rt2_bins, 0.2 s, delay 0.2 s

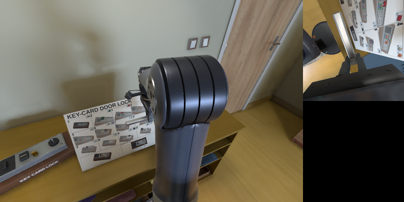R 412 -147 242, 0 0 -100, 98 -21 0, 21. Base. Camera 12 106 734, 64 -43 -64, -55 -83 0

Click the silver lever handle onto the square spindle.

0 135 166 128 128 127 164 255 128 128 128
